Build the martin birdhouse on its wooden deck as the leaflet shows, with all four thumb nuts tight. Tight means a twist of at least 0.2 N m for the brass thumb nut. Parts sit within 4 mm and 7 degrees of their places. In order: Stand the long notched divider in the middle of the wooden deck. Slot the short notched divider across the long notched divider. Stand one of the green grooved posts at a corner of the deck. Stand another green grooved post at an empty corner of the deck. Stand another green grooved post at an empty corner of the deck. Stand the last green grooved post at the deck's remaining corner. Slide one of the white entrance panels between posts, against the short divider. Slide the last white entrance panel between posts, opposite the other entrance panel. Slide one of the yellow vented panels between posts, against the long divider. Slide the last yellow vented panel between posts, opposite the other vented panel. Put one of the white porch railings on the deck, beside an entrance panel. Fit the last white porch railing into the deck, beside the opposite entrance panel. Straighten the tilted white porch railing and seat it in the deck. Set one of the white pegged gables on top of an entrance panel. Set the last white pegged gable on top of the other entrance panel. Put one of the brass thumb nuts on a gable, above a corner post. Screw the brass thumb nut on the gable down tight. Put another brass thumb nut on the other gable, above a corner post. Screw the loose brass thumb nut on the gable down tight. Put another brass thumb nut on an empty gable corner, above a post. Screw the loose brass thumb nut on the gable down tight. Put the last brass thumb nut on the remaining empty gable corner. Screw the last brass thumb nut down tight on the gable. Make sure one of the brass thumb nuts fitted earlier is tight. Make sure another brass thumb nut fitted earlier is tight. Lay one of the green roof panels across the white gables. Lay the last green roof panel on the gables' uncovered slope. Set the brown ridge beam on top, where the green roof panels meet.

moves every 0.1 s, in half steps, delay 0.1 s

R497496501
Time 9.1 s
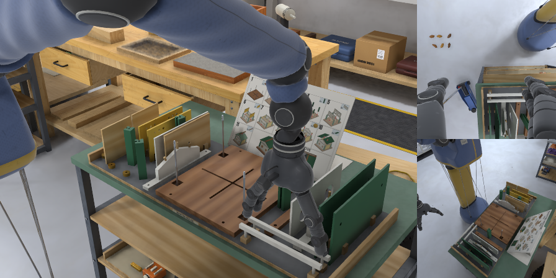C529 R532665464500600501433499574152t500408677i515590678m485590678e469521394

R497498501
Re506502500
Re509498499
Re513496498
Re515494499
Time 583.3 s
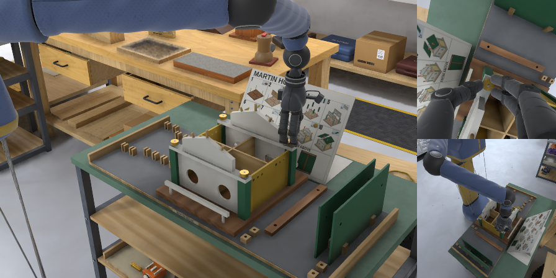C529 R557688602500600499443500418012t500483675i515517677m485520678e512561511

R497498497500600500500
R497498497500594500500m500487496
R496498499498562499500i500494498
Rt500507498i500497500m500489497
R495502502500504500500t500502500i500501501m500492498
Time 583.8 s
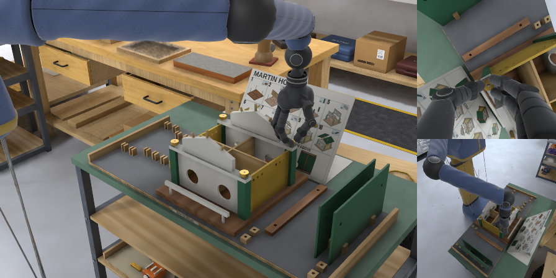C529 R558688601500600499402500479007t500486674i515513676m485519677e512566509

Rt500498501i500503502m500495499
Rt500499500i500503501m500496499
Rt500501499i500501500m500498499
Rt500501500m500501500
Rt500499500i500502500m500502500
Rt500497500i500503500m500503500
Rt500496500i500504500m500503500
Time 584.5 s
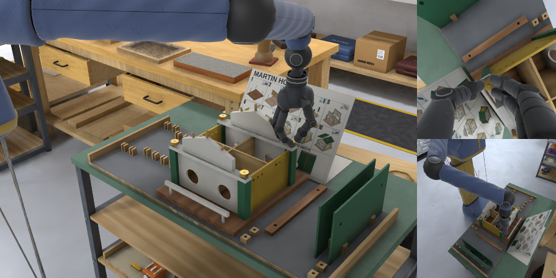C529 R558688601500600499402500480011t500484675i515514676m485521678e512566509

Ri500505501m500503500
Rt500498500
R495498502500494500500i500505502m500500499
R497498503500466500500m500499500e500490517
R496496505500434500500
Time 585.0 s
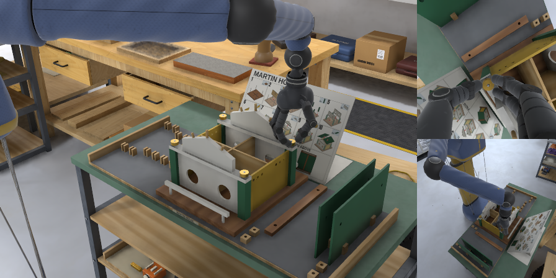C529 R557689602499600499405499469019t500480675i515520677m485523677e512565510

R496496505500416500500i500501500m500499500
R495496502500412500500i500499499
R496496501502412501500i500498499
R494496500500412500500i500497499
R493496502501412498500i500497499e499478515
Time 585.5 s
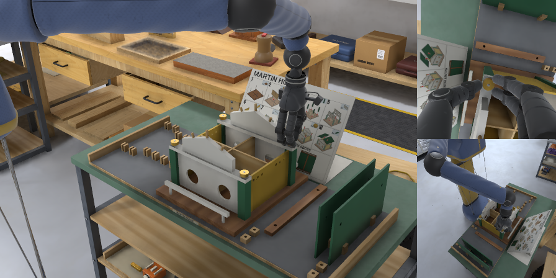C529 R557688603500600499459499409019t500480675i515521677m485523677e512559512

R491498501501416498500t500499502i500502501m500498501
R493498502500446500500t500501502m500496501
R496498501t500496501
R497496501502498501500m500495500
Rt500501500m500499499
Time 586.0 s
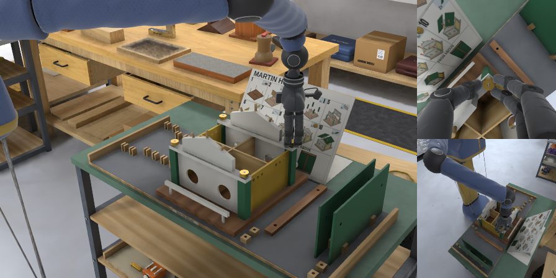C529 R556689603501600499499499400021t500477676i515523678m485520679e512556513

Rt500511497i500493498m500492497
Rt500521492i500486495m500485494
Rt500526488i500480492m500479491
R497496501498502499500t500519492i500485495m500484494
R498496499498514499500t500515494i500487496m500487495
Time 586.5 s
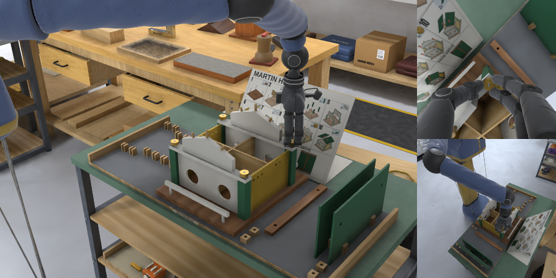C529 R556689603501600499498499400012t500484675i515520677m485517677e512556513

R498496499500528500500
R500496500500536500500t500517493i500485495m500485494
R501496498500538500500t500520491i500483494m500482493
R500496500500538500500t500523489i500482493m500480492
R501496498500538500500
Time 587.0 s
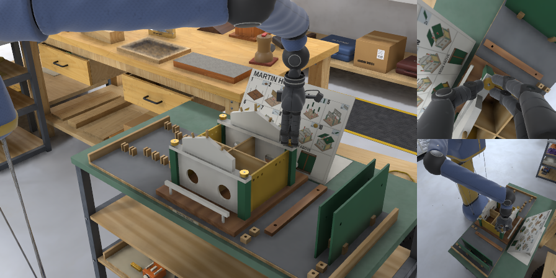C529 R557689603500600499468499405012t500484675i515519677m485517678e512559512

R499496497499538497500
R499498497499538497500t500522489e501508509
R498498499500538500500
R498498499500536500500
R496498499500524500500i500485494m500477490
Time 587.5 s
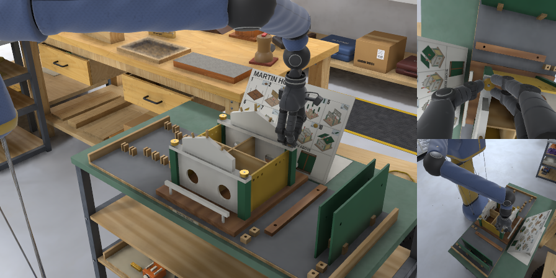C529 R557689602500600499437500422011t500484675i515517677m485519679e512560511

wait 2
Rt500517492i500489495m500481492
Rt500507497i500496498m500492497
Rt500499500i500501500m500501500
Rt500498500i500502500m500502500
Rt500497500i500503500m500502500
Ri500503500m500502500
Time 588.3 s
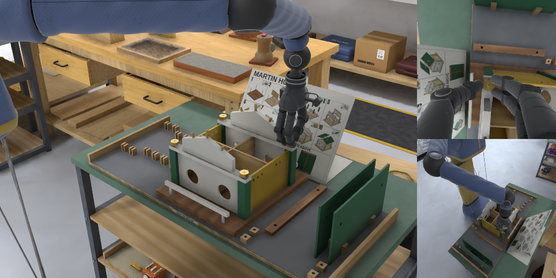C529 R557689602500600500434500425016t500482675i515518677m485522679e512561511

Rt500498500
Ri500501500
R497496501500496500500i500501500
R497494501500470500500
R496494501500440500500
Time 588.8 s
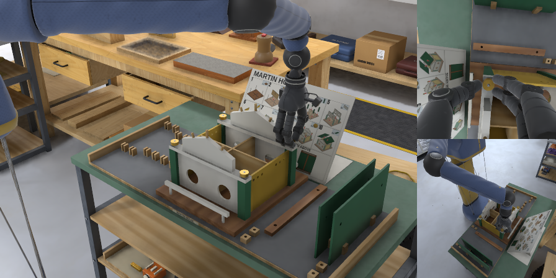C529 R557689603500600499438500422021t500479675i515522677m485523679e512560511

R494494500500426500500
R494494500500422500500i500499500
R493496502500422500500t500499500
R493496502500426500500t500500502i500499501m500495499
R494496500500448500500t500502502i500497501m500494499e499484515
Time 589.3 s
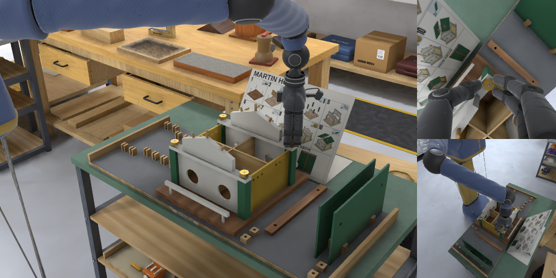C529 R556688603501600499504499400021t500479675i515522677m485523679e512555513

R496496501501478498500t500502501i500496500
R498496499500528500500t500500499i500499500m500498500
R500496500500574500500t500503498i500497498m500496498
R502498501500596500500t500508496i500494497m500492497
R500496500500600500500t500513495i500490496m500488495
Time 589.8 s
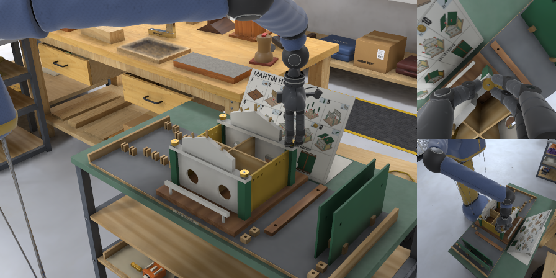C529 R557688603501600499484499401016t500481676i515519678m485520678e512557512

R498496499500600500500
R499496497498600499500e501530504
R499498497498600499500i500494499m500487496
R498500499500600500500t500505499i500499500m500490497
R496502501500576500500t500498502i500504502m500492498
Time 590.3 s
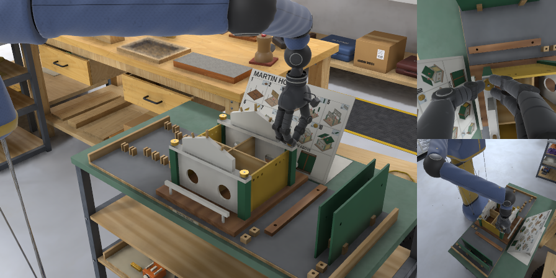C529 R558688602500600499410499456005t500488673i515513676m485519678e512565509

R497504501500536500500t500497502i500503501m500495499
hold
Rt500499501i500501501m500494499
Rt500500501
Rt500498502m500494499
Rt500494502i500505501m500499499
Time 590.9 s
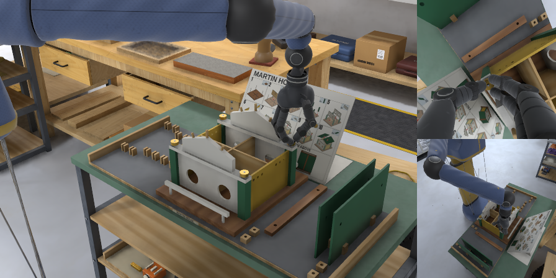C529 R558687601499600499402499480004t500489673i515513676m485518678e512566509

Rt500488503i500509502m500503500
Rt500487503i500510502m500505500
Rt500488503i500511503
Rt500495501i500512503m500504500
Rt500499500i500512503
Ri500505501m500501500
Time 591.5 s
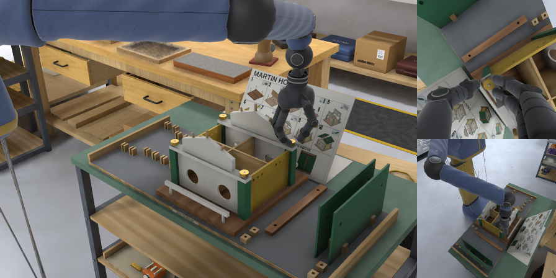C529 R558688602499600499402499480027t500474677i515524678m485524678e512567509

R496494501500480500500i500499500
R496494501500444500500i500497499m500499500e499488515
R495496502500420500500
R494498504500412500500i500498500
R494498504500412500500e501480515
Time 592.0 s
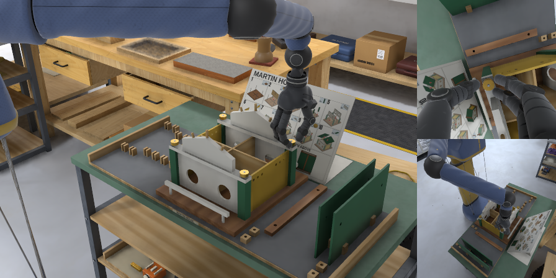C529 R557688602499600499420499439026t500475676i515524678m485524678e512563511

R495496502503412499500
R494494500502412501500
R494494500500412500500
R492500499500432500500t500505500m500496500
R493498502500468500500
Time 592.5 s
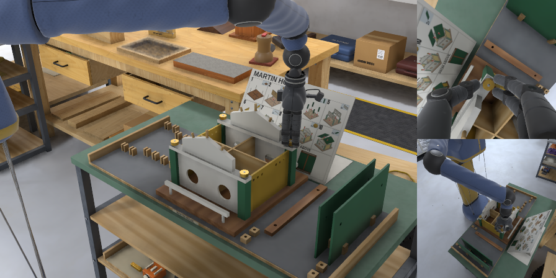C529 R557689603501600499491499400025t500475676i515524678m485523678e512556513

Rm500496500
Rt500505500m500496500
Rt500505500m500499500
Rt500502500m500501500
Rt500507497i500493498m500494498
Rt500515493i500486495m500487495
Rt500515493m500486495
Rt500515493i500488496m500487495
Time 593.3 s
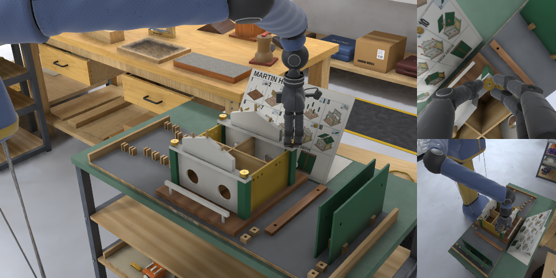C529 R556689603500600499499499400014t500483676i515521677m485518677e512556513

R498496499501508498500t500516493i500488496m500486495
R498496499501524498500e500508506
R498496499500534500500
R500496500500536500500m500487495
R499496497500536500500t500517492i500487495m500486494
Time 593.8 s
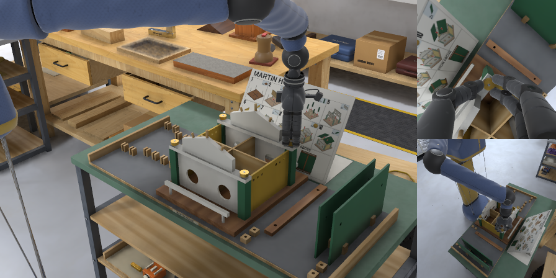C529 R556689603501600499477500403012t500484676i515520677m485518677e512558513

R501496498500538500500t500519491i500485495m500484494
R501496498500538500500t500522489i500484494m500482493
R499496497498538499500t500523488i500483493m500481492
R499496497498538499500t500522489
R499496497500538500500
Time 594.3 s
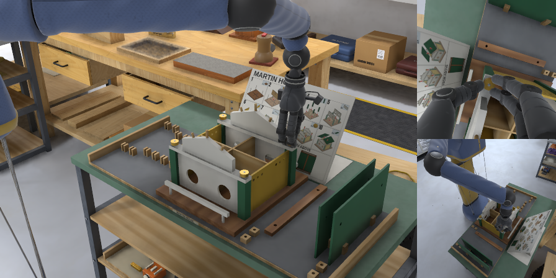C529 R557689603500600499445499416012t500484675i515519677m485518677e512561512

R499496497500530500500
R497498497500516500500
Ri500486495m500478491
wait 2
Rt500511495i500493497m500489496
Rt500499500i500500499m500499500
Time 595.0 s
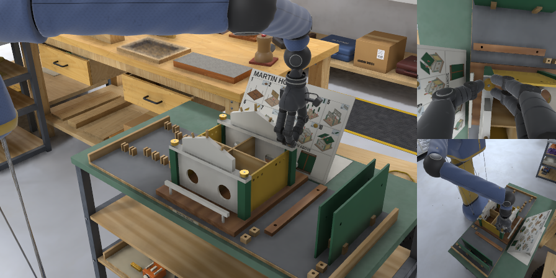C529 R557689602500600500434500425014t500483675i515518677m485520678e512562511

Rt500499500i500501500m500501500
R496498501t500498500i500503500m500503500
Rt500498500i500503500
Rm500502500
Ri500502500
hold
R496494501500480500500m500499500
R494494500500442500500e499484515
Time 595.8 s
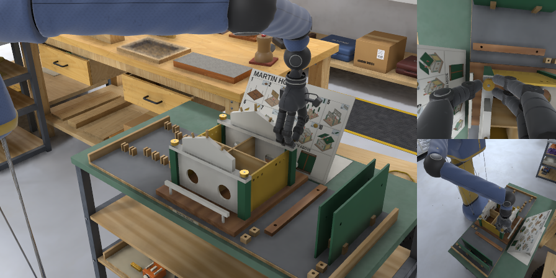C529 R557689603500600499436499424019t500480676i515522677m485523678e512562511

R493494502501416498500
R490494503501408498500i500498500
R491498501500430500500t500498501i500498501m500495500
R494498500500468500500i500502501
R496498501500492500500t500498501
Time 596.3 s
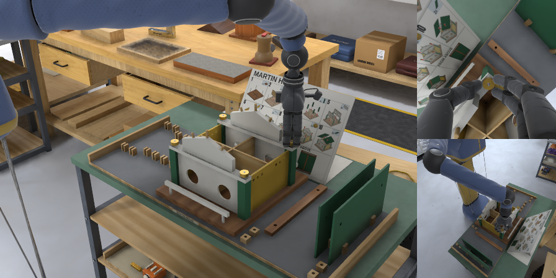C529 R556689603501600499497499400019t500479676i515522678m485520678e512556513

Rm500495500
Ri500501500m500499500
Rt500510497i500492498m500493498
Rt500519492i500485495m500486494
Rt500526488i500479492m500480491
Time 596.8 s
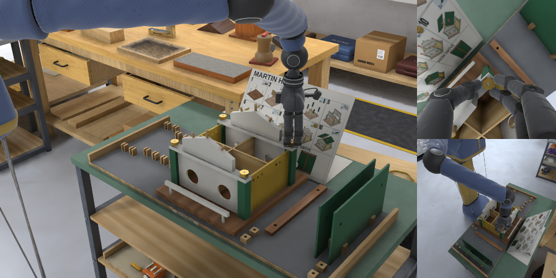C529 R556689603501600499499499400014t500482675i515522677m485516678e512556513

Rt500520490i500483493m500483492
Rt500516493i500485495m500486494
R498496499500508500500t500518492i500483494m500484494
R500496500500524500500t500520491i500481494m500482493
R500496500500536500500t500522490i500480493m500481492
R500496500500538500500
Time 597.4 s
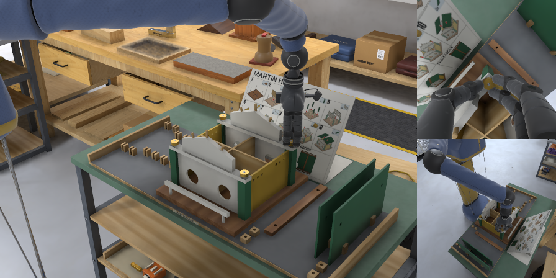C529 R556689603500600499487500401012t500483675i515521677m485515677e512558512

R501496498501538498500i500479492m500484493
R501496498501538498500
R501496498500538500500e498510506
R501498498500538500500
R501498498498540499500
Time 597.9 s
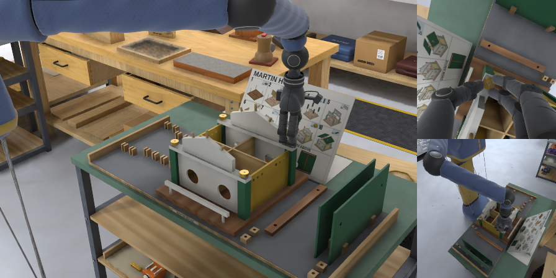C529 R556689603501600500454500411010t500484675i515520677m485515677e512560511

R501498498498540499500m500481492
R499498497500530500500
R499498497500516500500
hold
hold
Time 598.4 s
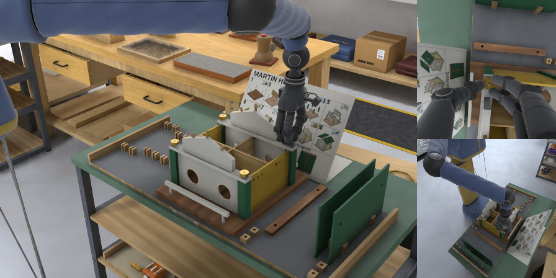C529 R557689603500600500435500424011t500484675i515520677m485516678e512561511

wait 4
Rt500516493i500486495m500485494
Rt500505498i500495498m500495498
Rt500499500i500501500m500501500
Rt500498500i500502500m500502500
Rt500498500i500502500m500502500
hold
Rt500497500i500504500m500503500
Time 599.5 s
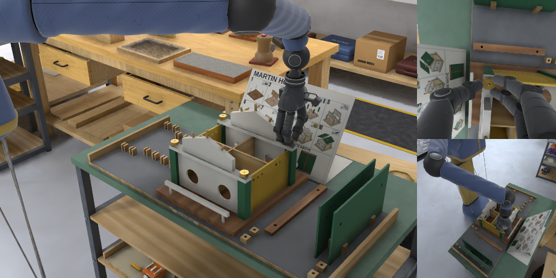C529 R557689603500600500434500425017t500481675i515522678m485519678e512562511

Ri500504500
R498490499t500497500m500503500
R498474499t500499500i500499500
R496454501t500498501m500503500
R496428501t500498501
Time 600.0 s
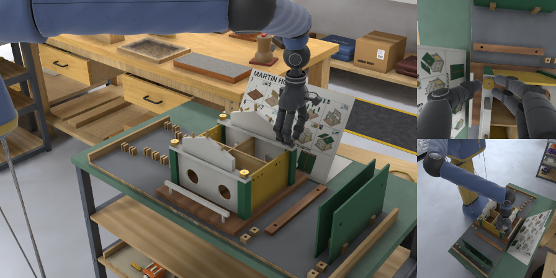C529 R557686603500600500434500425023t500478675i515525678m485522678e513559509

R494410504t500497501e499454497
R485406514499496502500i500500501e497432516
R470412525499492502500e496438524
R450432544498486499500e496456530
R431458558498480499500t500499500e493456550
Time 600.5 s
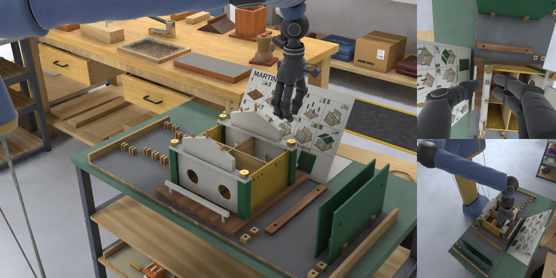C529 R553663607501600500437500422027t500475676i515524678m485524678e512544511

R426464565497480501500e491456556
R425466567499480502500e492474552
R423476566500480500500e493488555
R423484568500478500500e493494557
R422496570499478502500e491500561
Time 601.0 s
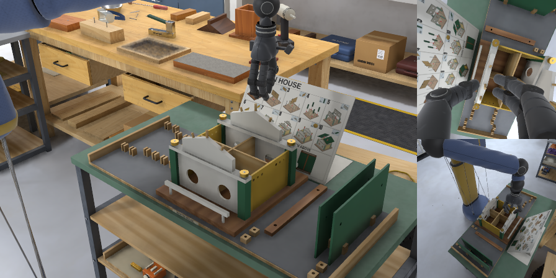C529 R533655624501600499453500411027t500474676i515524679m485524678e509535525

R423508568499480502500e491506562
R425520567500480500500
R426528565500480500500
R427538561502482501500
R433546557502484501500
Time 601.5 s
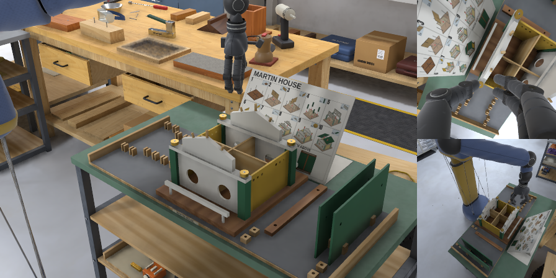C529 R512661643501600499472499404027t500474676i515524679m485524678e506538543

R455566537500490500500
R479582516500496500500e495548532
R493576502e499546515
R499554497e503552503
R498532499e505544498
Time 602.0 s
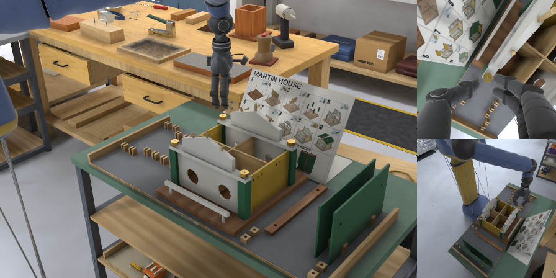C529 R505680650501600498478499402027t500474676i515524679m485524678e505550551

R496518499
R496508501
R497504501
hold
hold
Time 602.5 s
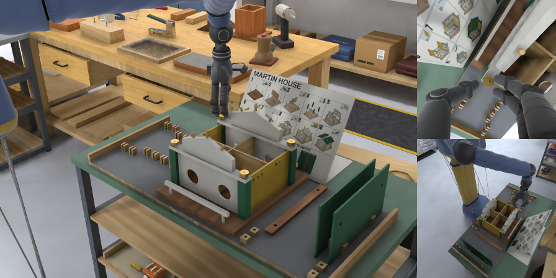C529 R505685650501600499478499402027t500474676i515524679m485524678e505553551

hold
hold
hold
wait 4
R496504501t500501500
R494512500t500500501i500499499m500499500
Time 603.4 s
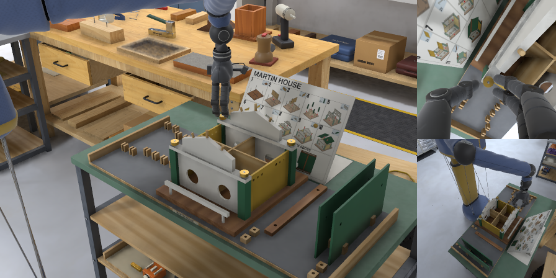C529 R505685650501600499478499402027t500474676i515524679m485524678e505553551

R494514500t500501500
R494512500
R494508500
R496504499
hold
